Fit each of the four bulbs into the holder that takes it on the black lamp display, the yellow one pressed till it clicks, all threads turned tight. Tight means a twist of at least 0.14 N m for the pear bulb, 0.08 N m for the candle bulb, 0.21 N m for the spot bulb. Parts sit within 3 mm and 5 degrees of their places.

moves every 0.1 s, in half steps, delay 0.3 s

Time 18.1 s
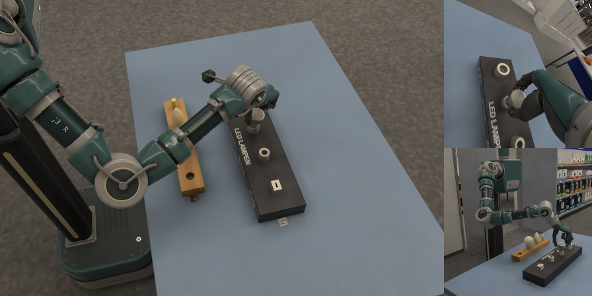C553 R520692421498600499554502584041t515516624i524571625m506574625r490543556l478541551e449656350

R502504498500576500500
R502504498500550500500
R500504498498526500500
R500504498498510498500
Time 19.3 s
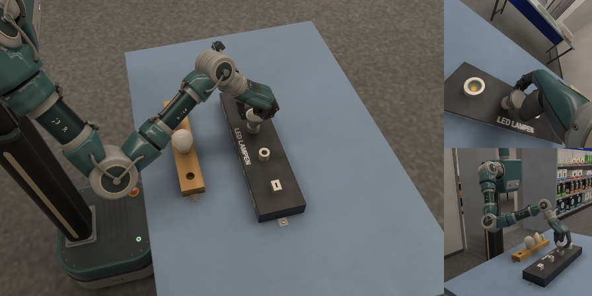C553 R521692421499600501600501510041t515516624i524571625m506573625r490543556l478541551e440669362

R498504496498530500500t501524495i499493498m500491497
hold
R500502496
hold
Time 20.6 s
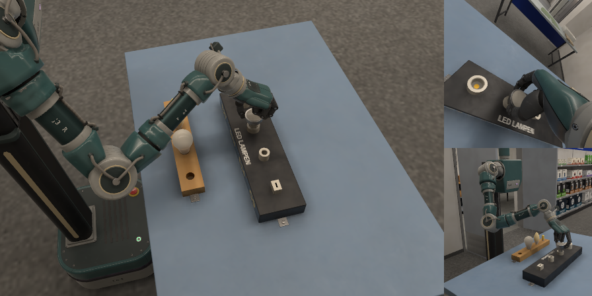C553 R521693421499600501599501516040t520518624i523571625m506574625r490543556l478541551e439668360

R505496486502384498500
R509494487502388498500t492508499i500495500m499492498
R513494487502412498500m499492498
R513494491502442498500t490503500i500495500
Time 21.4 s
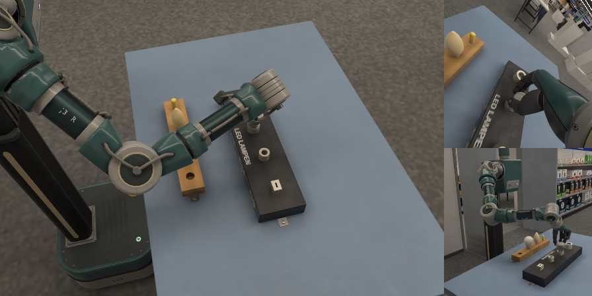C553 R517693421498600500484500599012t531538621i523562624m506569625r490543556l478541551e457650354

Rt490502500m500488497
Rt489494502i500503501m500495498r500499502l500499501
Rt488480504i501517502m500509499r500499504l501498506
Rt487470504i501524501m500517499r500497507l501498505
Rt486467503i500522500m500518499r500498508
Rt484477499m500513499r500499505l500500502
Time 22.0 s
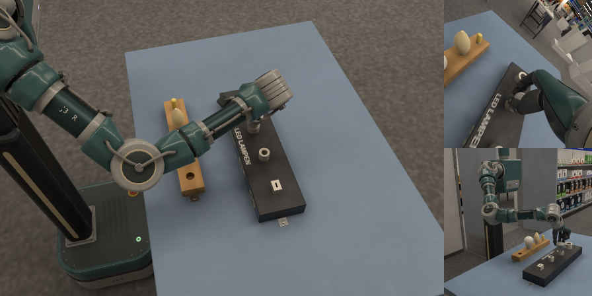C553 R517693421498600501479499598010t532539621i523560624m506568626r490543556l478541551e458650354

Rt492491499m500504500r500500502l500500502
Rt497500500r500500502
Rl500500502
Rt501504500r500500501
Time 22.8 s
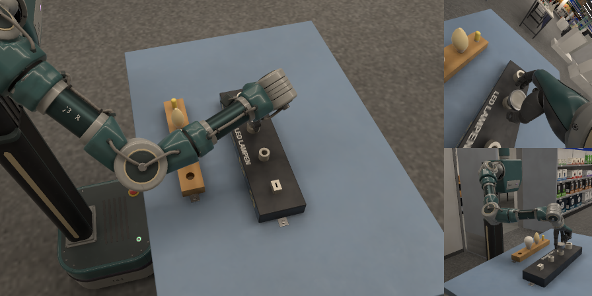C553 R519692421499600501479499598065t515506624i523586625m506587625r490540566l478539558e459649355

hold
R496498500
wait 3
R500498502t500502500i500499500m500499500
R504496502t501507500i500497500m500497499r500500499l500500499
R504494502t500502500m500498500r499500500l500500501
R504496502t500504500m500498500r500500499l500499500
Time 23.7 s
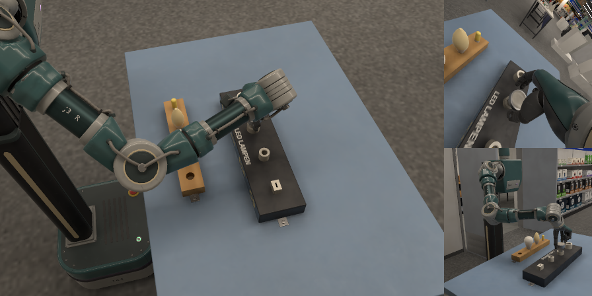C553 R519692420499600501479499598063t515508624i523586625m506587625r490540566l479539559e459649354

Rt500498500r500500501l500500501
hold
hold
Rt500505500i500495500m500495500
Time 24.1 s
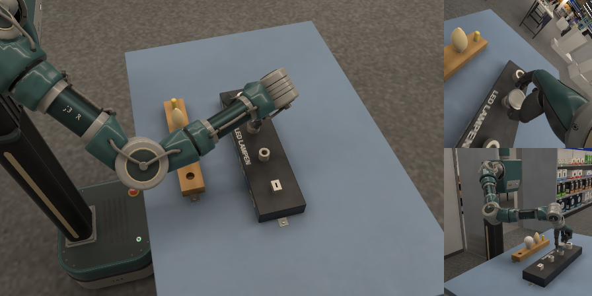C553 R520692420499600501479499598057t515512624i523583625m506584625r490540566l479539560e460649355

Rr500500499
Ri500495500m500495500
Rt500499500i500495500m500495500
Ri500495500m500495500
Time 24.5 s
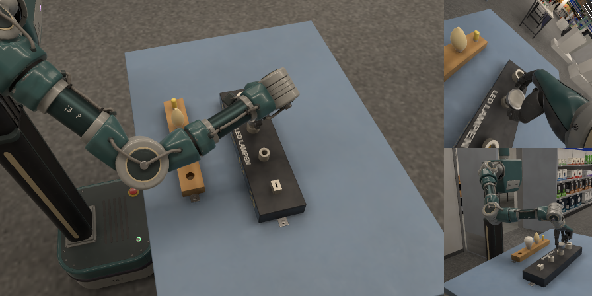C553 R520692421499600501479499598053t515512624i523581625m506581625r490540567l479539560e460649355

Ri500495500m500495500
Ri500495500m500495500
Ri500495500m500495500
Rt500506500i500498500m500498500l500500499
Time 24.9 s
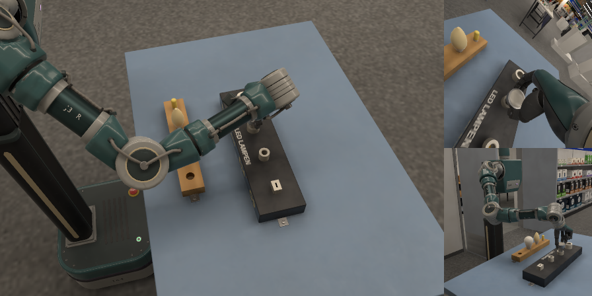C553 R520692420499600501479499598048t515513624i523576625m506576625r490540566l479539560e460649355

R498498500t501515499i499495499m500495498r500500498l500500497
Rt501523497i499492498m500492497r500500497l501500497
Rt501522496i499490497m500490496r500500497
R498498502500512500500t501523495i499487497m500488496r500500497l501501497
R498498502500534500500r500500497
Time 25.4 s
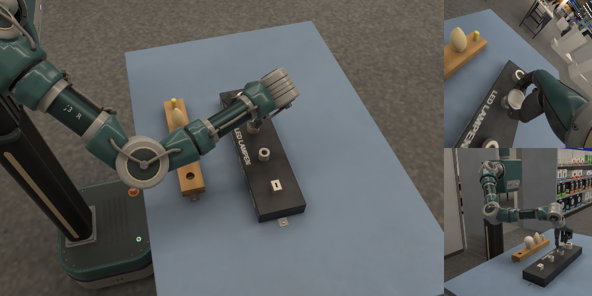C553 R520692421499600501479499598044t515514624i524573626m506573626r490540565l478539559e460649355

R500500502500562498500t501523496r500500497l500500498
R500502500498586498500r500500497l500500498e449530464
R500502500500600500500
R500500500500606500500r500501497l500501498
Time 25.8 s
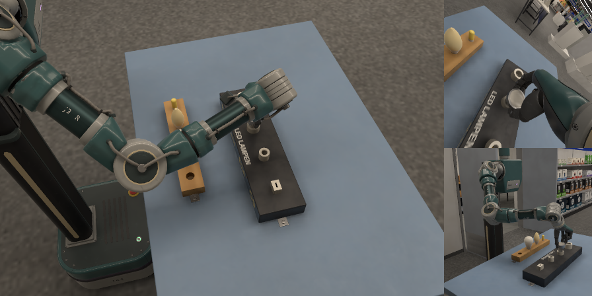C553 R520692421499600501485499599042t515515624i524572625m507573625r490540562l479540556e458650353

R500500498500608500500e454540505
R500498498500608498500
R500498498500598498500t504522496r500501499l500501499
R500496498498584498500
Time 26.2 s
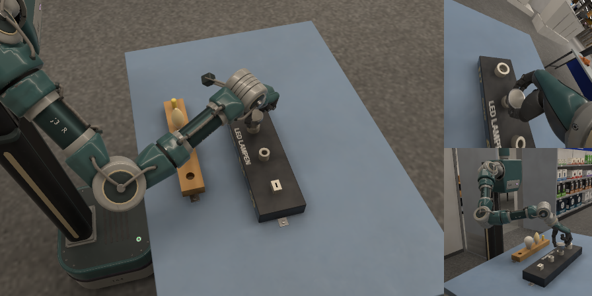C553 R520692420499600500546500589042t515515624i524572625m507573625r490540559l479540553e447656347

R498496498498562500500t509522496m499487496r499501499l500501499
R498496500498538500500t513522496r499501499
R498496500500518500500
Rt516522496r500502499
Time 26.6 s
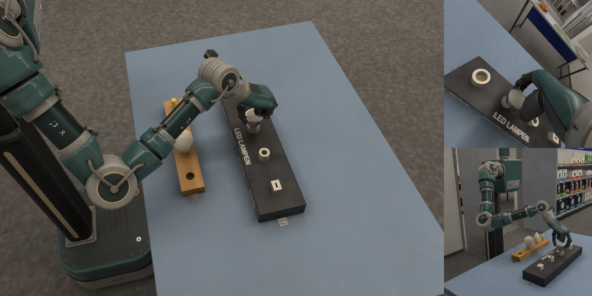C553 R521693420499600501593500536041t509516624i525572625m507573625r490541557l478541552e440665355

hold
hold
Rt508511499i498493499m499494499r500499500
Rt499500500i500499500m500500501
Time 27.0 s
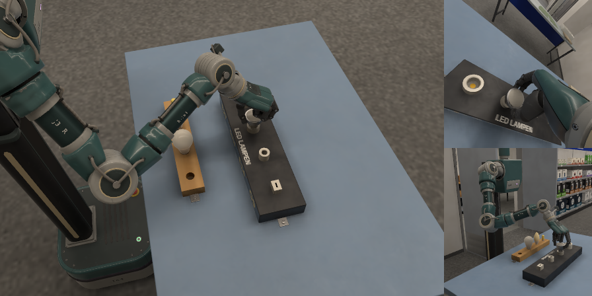C553 R521693419499600501599501514040t509516624i525572625m507572625r490543556l478542551e440667359

Rt500499500i500501500m500501500
R496496504498500500500t500498500i500501500m500502500
R496490504498488500500t501498500i500502500m500502499
R496482502500470500500t501497500i500502500m500502500
R492468497500440500500t503493500i499510499m500509499r500498502l501498502
R482456495500414500500t504491500i499513499m500515499r500498506l500499503
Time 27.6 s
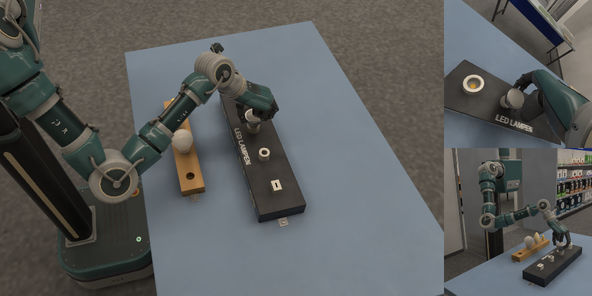C553 R521692419499600500599501514044t508514624i526574626m507574626r490542556l478542551e440667359

R469456488500398500500t505494501i498511500m500511500l501498506
R455466483500394502500i499505500
R447476478502392502500t503500500r500500502l500500502e514454451
R443480480502392502500m500499500r500500502l500500502e514466471
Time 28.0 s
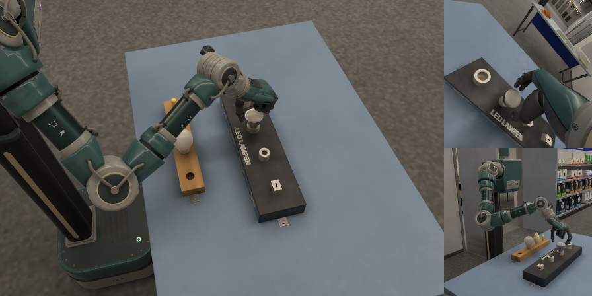C553 R519686419500600500586501551060t511508624i525583625m507583625r490540558l478540553e443661350

R441484480502392502500r500500502e521472488
R441488482500392502500r500500502l501499503
R439492481500392502500r500500502l500500501
R439494483500392502500r500500502l500500501
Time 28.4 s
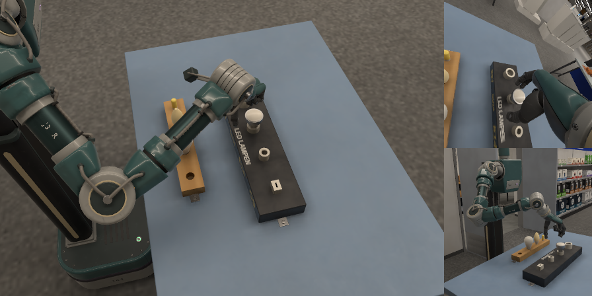C553 R509681415500600500527500596067t515506624i524588625m507588625r490540563l478540557e446651339

R439496483500392502500
R439498485500392502500e541460509
R437500485500392502500e548432496
R437502483498392502500e550420496
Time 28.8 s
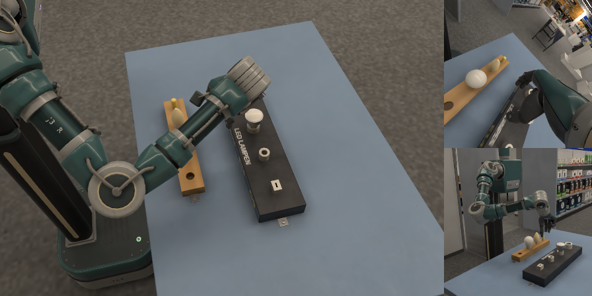C553 R498679411500600500452500588067t515506624i524588625m507588625r490540565l478539559e452647341

R437506483498394502500e548422504
R441508486498398502500e545424509
R445510486500414502500e537432511
R453514488500434502500e527446510
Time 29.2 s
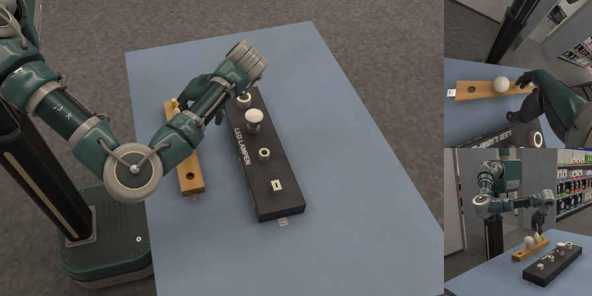C553 R485679408501600501404501528067t515506624i524588625m507588625r490540566l478539560e461635341

R469514492498462502500e516466505
R482512497e508484505
Re502494500
hold
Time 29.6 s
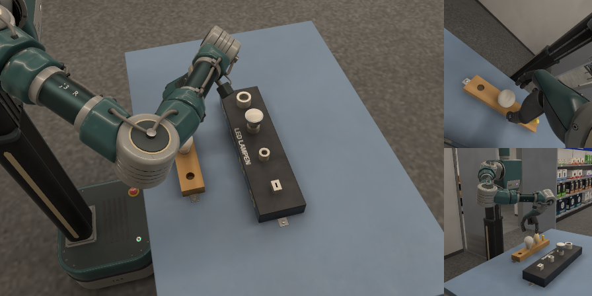C553 R474681405500600501405501467067t515506624i524588625m507588625r490540566l478539560e469622343

hold
R498508502500500500500t500502500i500498500m500498500
R498518502
R498534502t500501500
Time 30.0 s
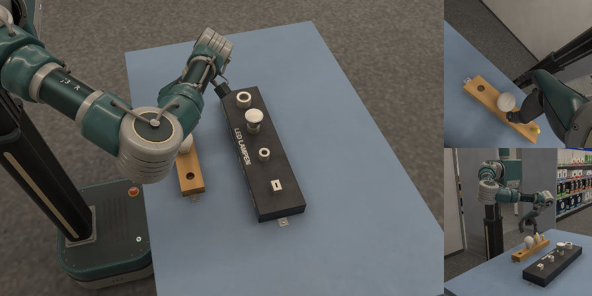C553 R472683405500600500408500462067t515506624i524588625m507588625r490540566l478539560e470620343

R498548502
R496550502
R496540502
R498524502
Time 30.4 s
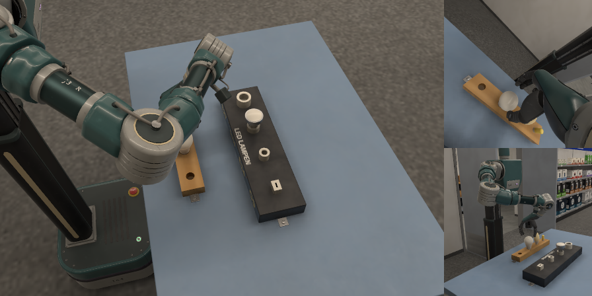C553 R472688405500600500408500462064t515507624i524586625m507586625r490540566l478539560e469621344

R498512502
hold
hold
hold
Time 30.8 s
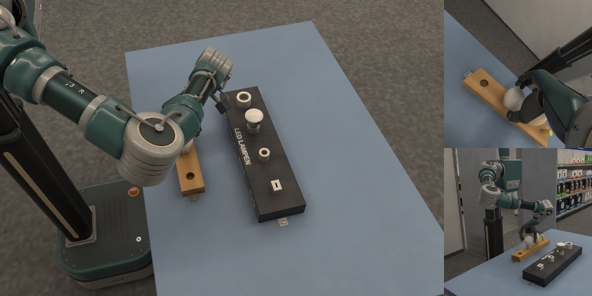C553 R472695405500600500408500462064t515507624i524586625m507586625r490540566l478539560e469625345

Rt500506500i500494500m500495500
hold
Rt500506500i500494500m500495500
Rt500505500i500495500m500495500
Rt500504500i500495500m500495500
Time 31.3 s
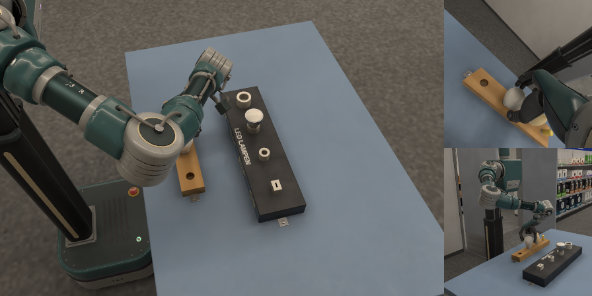C553 R472696405500600500408500462059t515510624i524583625m507584625r490540566l478539560e469625345

Rt500499500i499500500m500495500
Rt500503500i499499500m500499500
Rt501510499i499497500m500497499r500500498l501500498
Rt501517498i500493499m500495498r500500497
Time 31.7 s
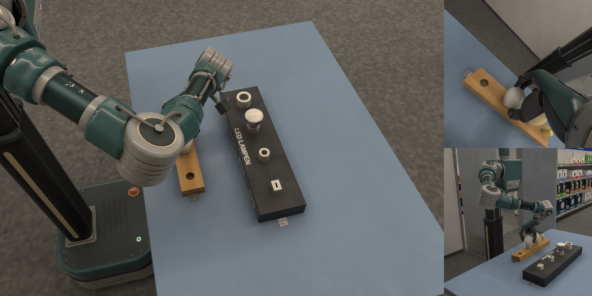C553 R472696405500600500408500462050t515513624i524578625m507579625r490540566l478539560e469625345

Rt501517498i500492499m499493498l501500497
R498496502t501517498i499490499m499492498r500500497
R498490502r500500497l500500498
R498474502l500500498
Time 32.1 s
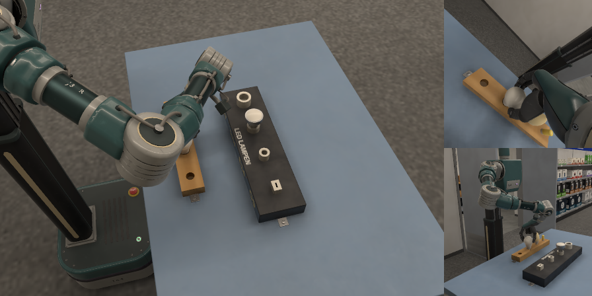C553 R472696405500600500408500462048t515515624i524578625m507578625r490540564l479539558e469625345

R498454502r500500497l500500498
R515438517
R541434543r500501497l500501498e533458539
R563444567e547448568
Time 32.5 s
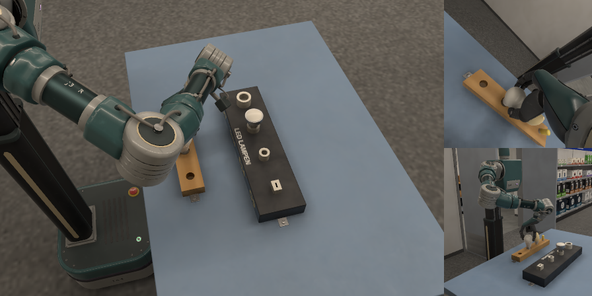C553 R472693405500600500408500462048t515515624i523578625m506578625r490540561l479539555e469625345

R576458578e548444584
R580470580t500516498r500501498l500501498e539462593
R582478580500500500500e531470601
R580484580e524472610
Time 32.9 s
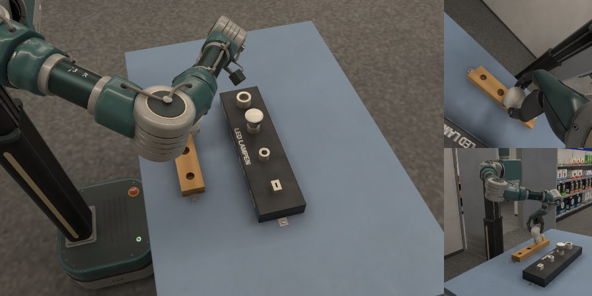C553 R482680414500600500408500462048t515515624i523578625m506578625r490541558l479540553e475617352

R582488582m501492499r499502499l500501499e515484621
R578492578e503498623
R567498569e495506624
R548504550
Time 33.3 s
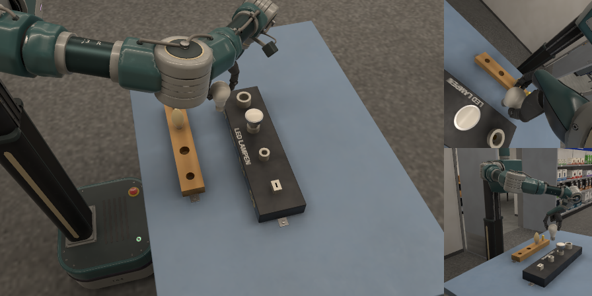C553 R500676431499600500408499462048t514515624i523578625m506578625r490541556l478541551e482609374

R524508528
R507506511
R500502502
hold
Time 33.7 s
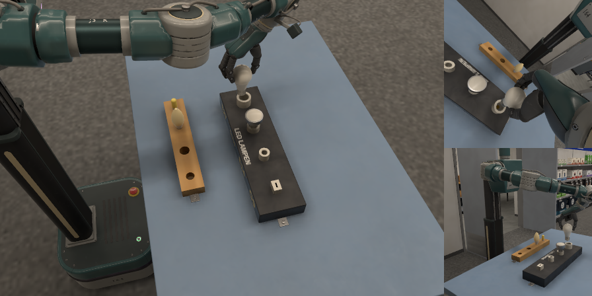C553 R512675443498600500408498462048t514515624i523577625m507578625r490543556l478542551e482609398

Rt502517497
hold
R498502500
R500504500
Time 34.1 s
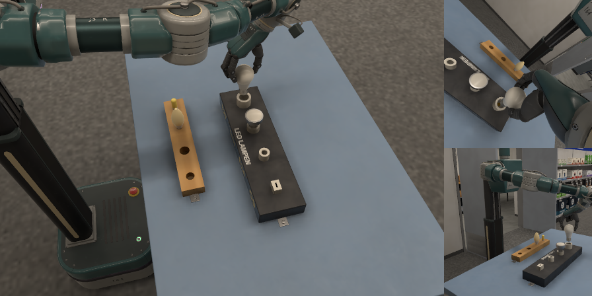C553 R514676444499600500408499462048t514515624i524577625m507578625r490543556l478542551e481610401

R500510500500500502500
R500514500498500502500
R498516500
R496516502
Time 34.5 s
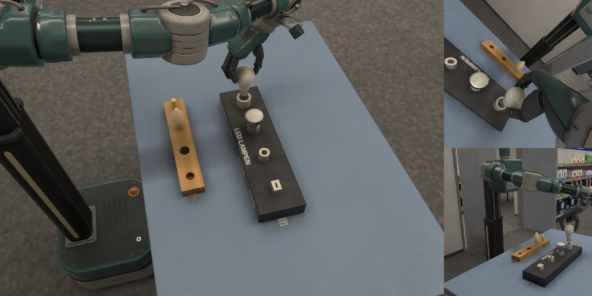C553 R514677444499600500408499462048t515515624i524577625m507578625r490543556l478542551e481610402

R496516500
R496516500
R498512500
R496508502
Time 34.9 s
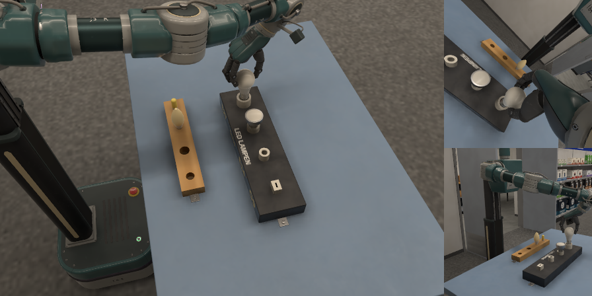C553 R515680444498600499408498462048t515515624i524577625m507578625r490543556l478542551e480613405

R498506500
hold
hold
hold
